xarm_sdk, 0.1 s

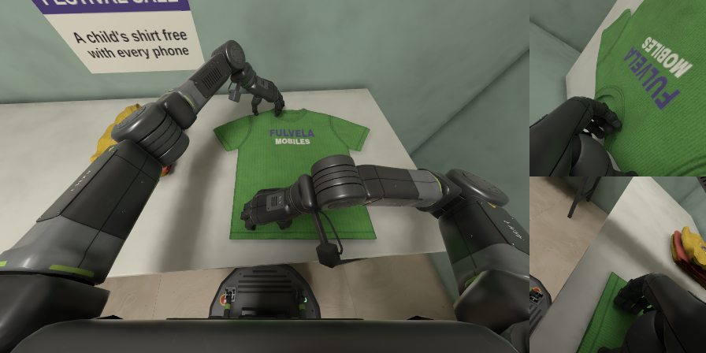R 267 -8 22, 0 0 -100, 4 100 0, 59, tips 15 10 125, 21 84 125, 4 84 125, -12 84 121, -27 87 109. L 687 -6 22, 20 0 -98, 0 100 0, 59, tips 15 -10 125, 21 -84 125, 4 -84 126, -13 -84 122, -28 -86 110. Base. Head 0 50. Camera 143 -1 459, 52 0 -85, 0 -100 0
right.set_servo_cartesian([266.9, -7.5, 22.5, -179.9, 0.1, 177.8])
right.set_gripper_position(520)
right.move_thumb(15.1, 10.2, 124.6)
right.move_index(21.0, 83.7, 125.4)
right.move_middle(4.0, 83.9, 125.2)
right.move_ring(-12.3, 84.4, 121.3)
right.move_little(-27.2, 86.8, 109.5)
left.set_servo_cartesian([686.6, -6.1, 22.2, -179.8, 11.8, 179.9])
left.set_gripper_position(526)
left.move_thumb(14.8, -9.5, 124.9)
left.move_index(20.9, -83.6, 125.4)
left.move_middle(4.0, -84.3, 125.5)
left.move_ring(-12.7, -84.4, 121.9)
left.move_little(-27.9, -86.1, 109.6)
base.move(0.0, 0.0, 0.0)
head.move(0.1, 50.0)

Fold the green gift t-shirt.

right.set_servo_cartesian([267.5, -7.3, 19.9, -179.9, 0.1, 177.8])
right.move_thumb(15.1, 9.9, 124.6)
right.move_index(20.9, 83.4, 125.4)
right.move_middle(4.1, 83.5, 125.3)
right.move_ring(-12.2, 84.0, 121.3)
right.move_little(-27.1, 86.2, 109.5)
left.set_servo_cartesian([686.4, -6.0, 19.8, -180.1, 11.7, 179.8])
left.set_gripper_position(522)
left.move_thumb(14.9, -9.6, 124.9)
left.move_index(20.9, -83.7, 125.3)
left.move_middle(4.0, -84.4, 125.5)
left.move_ring(-12.7, -84.0, 121.9)
left.move_little(-27.8, -86.1, 109.6)
base.move(-0.1, 0.2, 0.0)
head.move(0.3, 50.0)
